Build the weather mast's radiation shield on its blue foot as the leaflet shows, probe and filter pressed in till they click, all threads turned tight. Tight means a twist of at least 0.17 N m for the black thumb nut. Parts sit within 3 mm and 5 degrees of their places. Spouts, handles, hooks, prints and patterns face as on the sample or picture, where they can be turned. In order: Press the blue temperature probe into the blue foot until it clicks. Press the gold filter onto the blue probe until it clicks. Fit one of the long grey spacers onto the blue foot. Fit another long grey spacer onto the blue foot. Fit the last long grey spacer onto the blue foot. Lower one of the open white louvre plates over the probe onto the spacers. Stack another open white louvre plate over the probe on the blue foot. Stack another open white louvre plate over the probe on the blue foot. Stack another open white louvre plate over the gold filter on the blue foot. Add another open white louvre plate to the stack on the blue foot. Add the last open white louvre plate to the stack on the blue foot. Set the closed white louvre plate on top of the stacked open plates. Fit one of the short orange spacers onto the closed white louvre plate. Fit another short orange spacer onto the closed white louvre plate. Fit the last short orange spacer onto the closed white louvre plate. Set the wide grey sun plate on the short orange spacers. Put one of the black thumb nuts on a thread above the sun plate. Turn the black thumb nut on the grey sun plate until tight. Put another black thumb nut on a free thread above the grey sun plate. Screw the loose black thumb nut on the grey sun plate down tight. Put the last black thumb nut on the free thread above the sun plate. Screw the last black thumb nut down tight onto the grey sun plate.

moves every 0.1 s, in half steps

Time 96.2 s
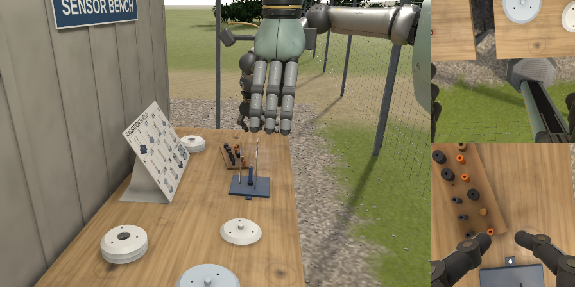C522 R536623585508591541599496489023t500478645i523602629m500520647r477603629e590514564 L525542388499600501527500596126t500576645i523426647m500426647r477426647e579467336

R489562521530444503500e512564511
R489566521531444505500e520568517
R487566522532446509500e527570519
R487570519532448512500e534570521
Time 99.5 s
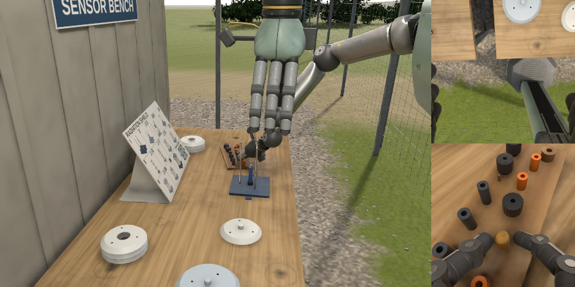C522 R530659594458565564582496557017t500481645i523602629m500517647r477603629e602546568 L525542388499600501527500596126t500576645i523426647m500426647r477426647e579467337

Rt500506500m500494500
Rt500504499m500494498
Rt500513494i500496503m500480491r500496504
Rt500521489i500494505m500469482r500494505
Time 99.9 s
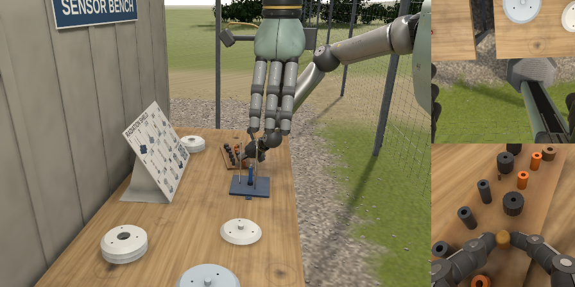C522 R530659594458565564582496557010t500485645i523600631m500513646r477601630e602547568 L525542388499600501527500596126t500576645i523426647m500426647r477426647e579467337

R502496499t500522489i500494505m500468482r500494505
R502490499i500494505m500468482r500494505
R502480499t500522489i500494505m500467480r500494505
R502468499500498500500i500493505m500466480r500494505
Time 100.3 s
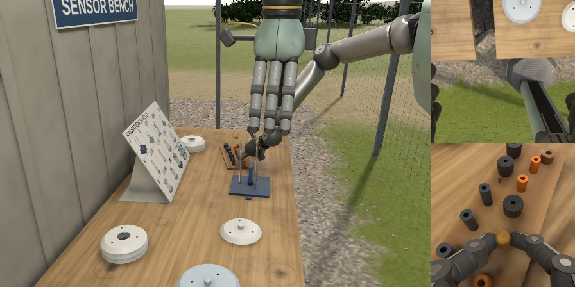C522 R530656593458565564582496558008t500486644i523594636m500512646r477595636e602545569 L525542388499600501527500596126t500576645i523426647m500426647r477426647e579467337

R502442490500494500500i500493504r500493505e519466528
R504416480500492500500i500493504e537458542
R505398469501488502500i500493504m500467480e537446542
R506394458500484500500i500493504r500498501
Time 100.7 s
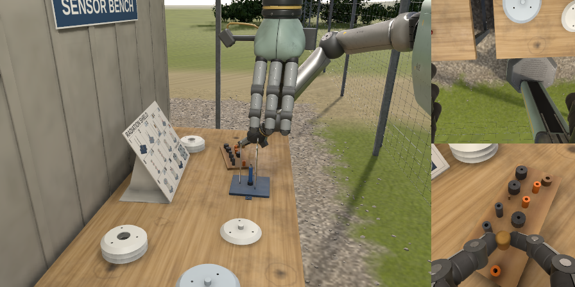C522 R530638588453564561577496564008t500486644i523585642m500512646r477589640e609536577 L525542388499600501527500596126t500576645i523426647m500426647r477426647e579467337

R505398448500482500500i500493504r500498501
R504402441500482500500
R506412434500484500500i500497501r500497502
R506418425500484500500
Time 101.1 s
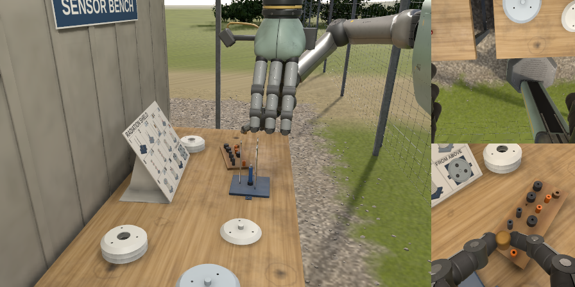C522 R531618575446565554568497573008t500486644i523579645m500512646r477586641e615525583 L525542388499600501527500596126t500576645i523426647m500426647r477426647e579467337

R505430415500486500500
R506442407500488500500i500499500r500499500
R505464394e424506453
R507490393e393506426
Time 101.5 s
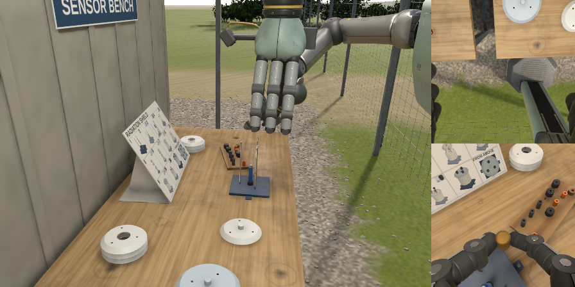C522 R532608554441565549562497578008t500486644i523578645m500512646r477584642e608524579 L525542388499600500527500596126t500576645i523426647m500426647r477426647e579467337

R503518407r500497501e395506417
R503544431
R504570465r500495502
R506590489502500499500r500495502
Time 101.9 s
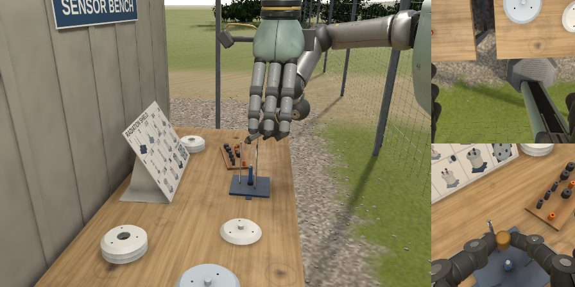C522 R531619541442564550563496578008t500486644i523578645m500512646r477581644e593529565 L524542387500600501527499596126t500576645i523426647m500426647r477426647e579466337

R506586500
R504570502
R503550500
R502532499
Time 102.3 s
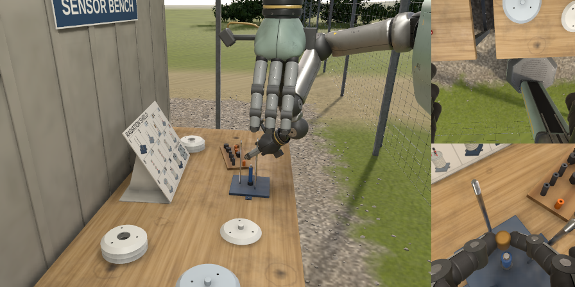C522 R532633542442564550562496578008t500486644i523578645m500512646r477578645e592536562 L525542388499600501527500596126t500576645i523426647m500426647r477426647e579466337

R503514497
hold
hold
hold
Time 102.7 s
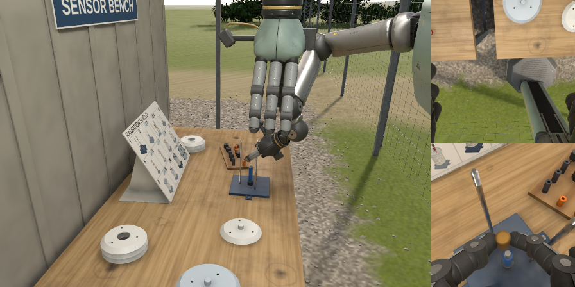C522 R532634541442564550562496578008t500486644i523578645m500512646r477578645e591536562 L525542388499600501527499596126t500576645i523426647m500426647r477426647e579466337

R510500499
R516504497501500502500
R516508497
R509508498
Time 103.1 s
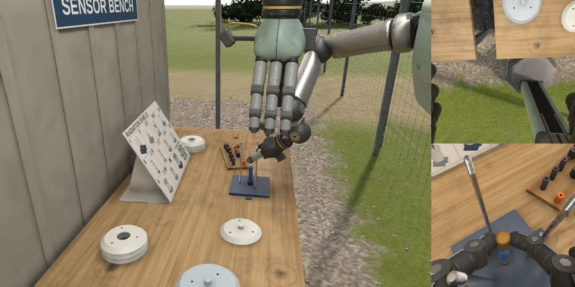C522 R534636541441564550562496578008t500486644i523578645m500512646r477578645e592538562 L525542388499600501527499596126t500576645i523426647m500426647r477426647e579467337

R506508500
R504508499
R503506500
R503504500
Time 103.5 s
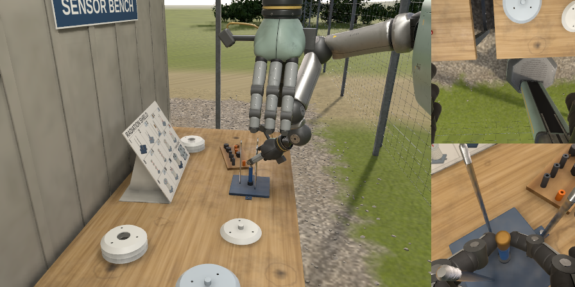C522 R534638541441564550562496578008t500486644i523578645m500512646r477578645e591539561 L525542388499600501527500596126t500576645i523426647m500426647r477426647e579466337

R503504500
R504506499
hold
hold
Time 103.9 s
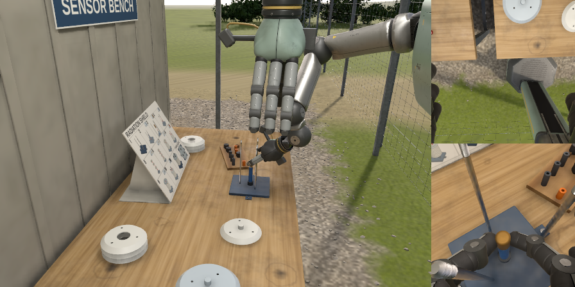C522 R534639541441564550562496578008t500486644i523578645m500512646r477578645e591539561 L525542388499600501527500596126t500576645i523426647m500426647r477426647e579466337

hold
R503504500
R504512502
R504516502
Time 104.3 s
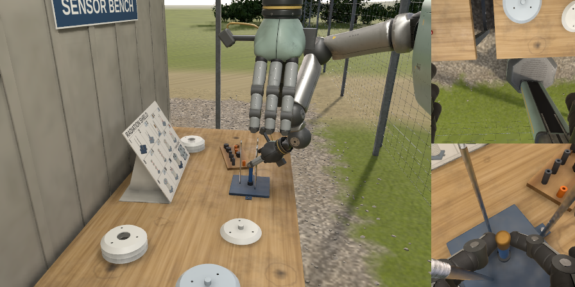C522 R534640541441564550562496578008t500486644i523578645m500512646r477578645e591539560 L525542388499600501527500596126t500576645i523426647m500426647r477426647e579466337

R504514502
R506512500
Rt500522489m500466480
Rm500465479
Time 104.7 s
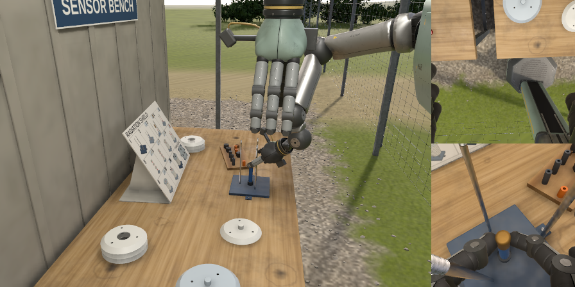C522 R534641541441563550562496578008t500486644i523578645m500512646r477578645e591540560 L525542387499600501527499596126t500576645i523426647m500426647r477426647e579466337

hold
R506512500
R507518502
R507522502
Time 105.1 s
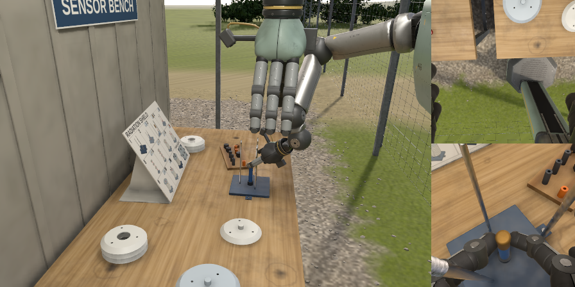C522 R534641541441563550562496578008t500486644i523578645m500512646r477578645e591540560 L525542387499600501527499596126t500576645i523426647m500426647r477426647e579466337

R507522502t500523488
hold
hold
R506504500t500512495m500480491
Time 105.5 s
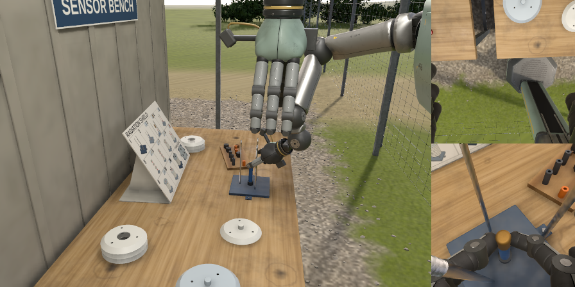C522 R534641541441563551562496578008t500487644i523578645m500513646r477578645e590540560 L525542387499600501527499596126t500576645i523426647m500426647r477426647e579466337

R503492500t500499500m500499500
R503490500m500501500
R503490500
R504478499t500500499
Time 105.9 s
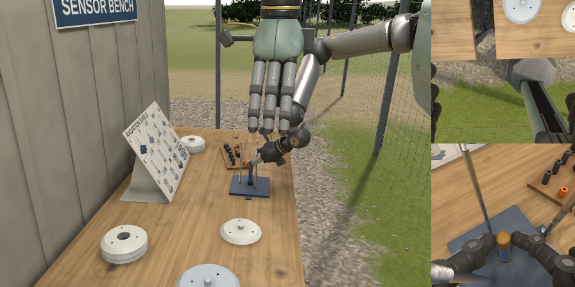C522 R534640541442564550562496578013t500484644i523578645m500515646r477578645e591539561 L524542388500600501527500596126t500576645i523426647m500426647r477426647e579467337

R504462499t500499500i500502499m500500499r500502499
R503436500t500495500m500504500
R500418500t500497500i500509496m500502500r500509495
R493416501t500496501i500513493m500504501r500516491e496470501
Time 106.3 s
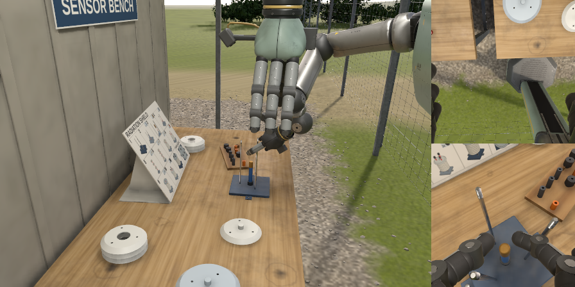C522 R534625541441564550562496578017t500482644i523583643m500517646r477582643e593537564 L525542388499600501527499596126t500576645i523426647m500426647r477426647e579466337

R479426503i500514492r500517490e479446492
R448442516t500498501i500513491e487442498
R425462536i500511492r500509493e506456513
R425486563500498500500i500509493r500507495e528472532
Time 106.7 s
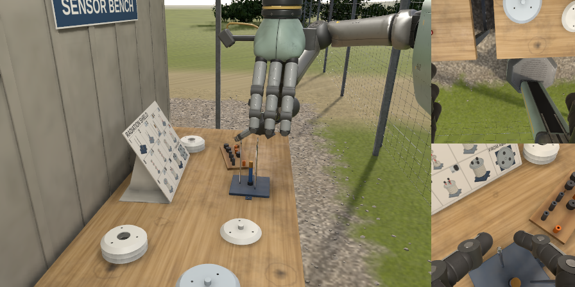C522 R521615546442564550562495578021t500480645i523598633m500519647r477598633e592526565 L525542387499600501527499596126t500576645i523426647m500426647r477426647e579466337

R436506585500494500500t500499500
R455526601499488498500r500503497
R474540603497484500500e550488544
R494556596497482500500e560522544
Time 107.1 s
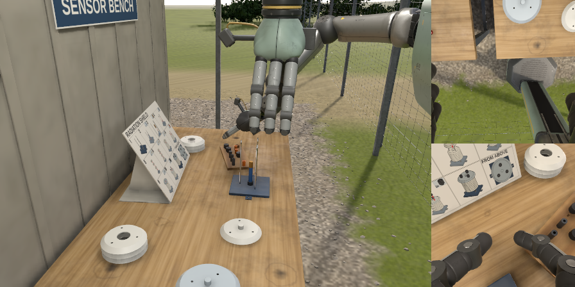C522 R512622566439565545556495583021t500479645i523602630m500519647r477602630e601522573 L525542388499600501527500596126t500576645i523426647m500426647r477426647e579466337

R510568590499482498500e561544539
R523578578499482498500e559558531
R533582564500484500500e541552517
R535580546500488500500
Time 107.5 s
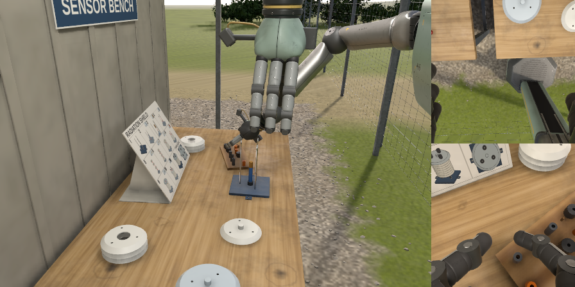C522 R517639582435566537546495589022t500479645i523602630m500519647r477602629e612532580 L525542388499600501527500596126t500576645i523426647m500426647r477426647e579466337

R529570527500490500500
R521550511
R512532505502496499500
R506514500
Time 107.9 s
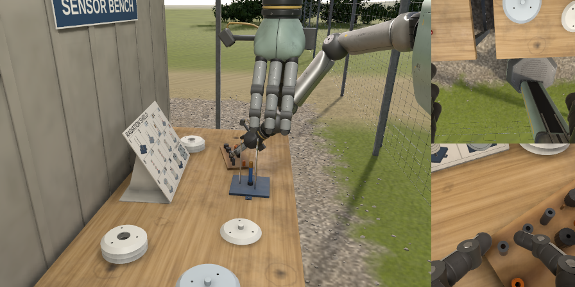C522 R520649584434567534542494591022t500479645i523602630m500519647r477602629e613537579 L525542388499600501527500596126t500576645i523426647m500426647r477426647e579466337

R504502499500500500500
hold
R503498500
R503500500
R504508499
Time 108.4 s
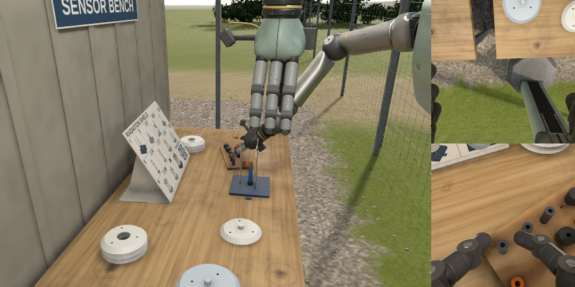C522 R520649584434567534542495591022t500479645i523602630m500519647r477602629e613538579 L525542388499600501527500596126t500576645i523426647m500426647r477426647e579466337

R504516499
R504524499
R502528499
R502522499
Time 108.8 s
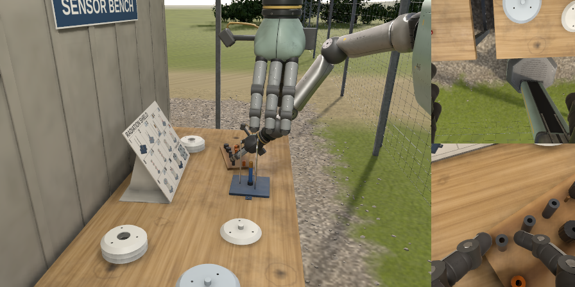C522 R521654584434567535542495591022t500479645i523602630m500519647r477602629e611541577 L525542388499600501527500596126t500576645i523426647m500426647r477426647e579466337

R503512500
R503504500
R503500497
hold
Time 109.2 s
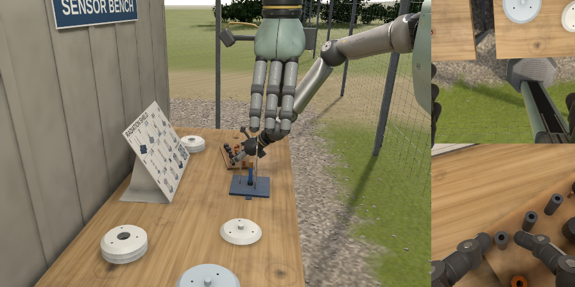C522 R521656584434567535542495591022t500479645i523602630m500519647r477602629e611543576 L525542388499600501527500596126t500576645i523426647m500426647r477426647e579466337

hold
R502500499t500502500m500498500
R500504497t500505500m500495500
hold
Rt500505500m500495500
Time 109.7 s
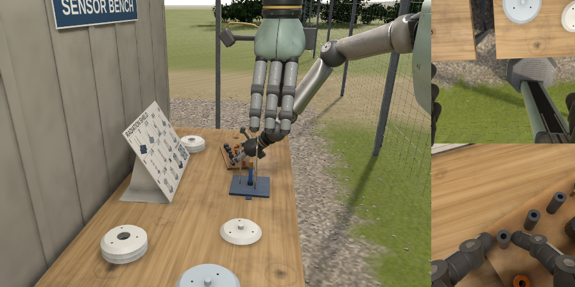C522 R520657584434567534542495591015t500482645i523602630m500515647r477602629e610543576 L525542388499600501527500596126t500576645i523426647m500426647r477426647e579466337

Rt500505500m500496500
Rt500502499m500496498
R503494500t500507497i500496503m500489495r500499502
R503490500t500511495i500494505m500482491r500496503
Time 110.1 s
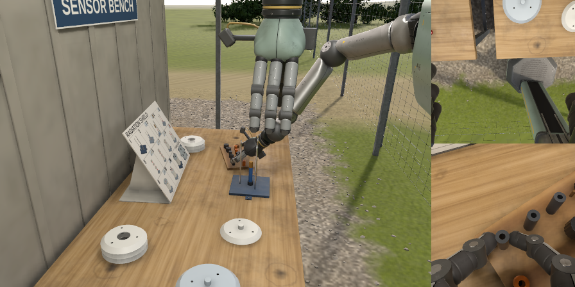C522 R520656584434567534542495591009t500485645i523601630m500512646r477602629e610543576 L525542388499600501527500596126t500576645i523426647m500426647r477426647e579466337

R502482499t500512495i500494505m500482492r500494505
R503472497i500494505r500494505
R510444496i500494505r500494505
R519418494i500493505r500494505
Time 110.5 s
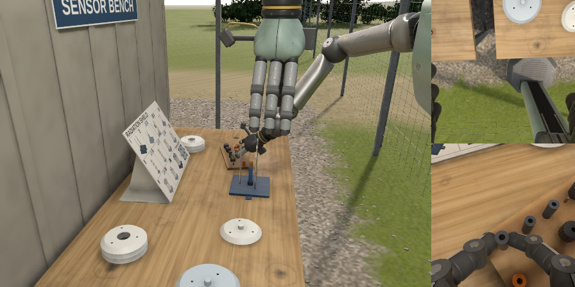C522 R521650584434567535542495591007t500486644i523594636m500511645r477596634e613538579 L525542388499600501527500596126t500576645i523426647m500426647r477426647e579466337

R532404488i500493504r500493505
R542402481i500496503r500493504
R548402473i500495503r500493504
R549406465i500494503r500493504
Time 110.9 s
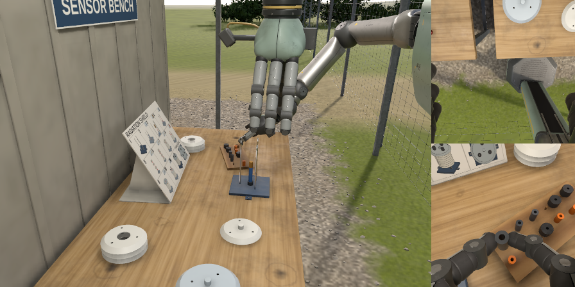C522 R529629580434567535542495591007t500486644i523588640m500511645r477588640e626526587 L525542388499600501527500596126t500576645i523426647m500426647r477426647e579466337

R548414458500502500500i500498501m500484493r500493504e561476521
R547416451500504500500i500498501r500493504e552484513
R544424440500506500500i500497501r500494503
R539430426499506498500
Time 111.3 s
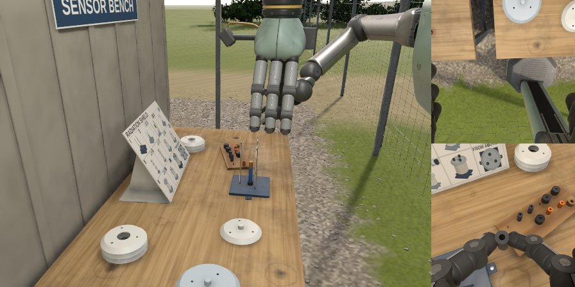C522 R539611569435567536544495590007t500486644i523584643m500511646r477580644e638521590 L525542388499600501527500596126t500576645i523426647m500426647r477426647e579466337

R528450420499506498500e446482487
R518464415500506500500i500496502e402482474
R504482411502508499500e362498449
R489498403502508499500e331512420
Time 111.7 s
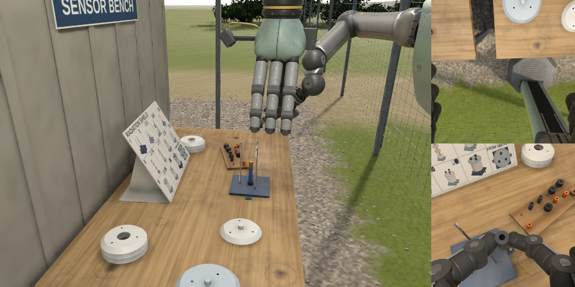C522 R544602552436567538548495588007t500486644i523579645m500511646r477578645e621519585 L525542388499600501526500596126t500576645i523426647m500426647r477426647e579466337

R476510406500506500500e338506403
R472520426500506500500e370492404
R478520448e407484422
R489516470502504499500e448490450
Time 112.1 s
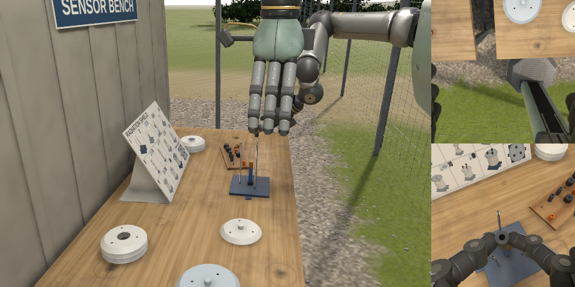C522 R538605535437567540551495586007t500486644i523578645m500511646r477578645e593517567 L524542388499600501527499596126t500576645i523426647m500426647r477426647e579467337

R498512489e475498474 Le493500504
hold
hold
R500496500
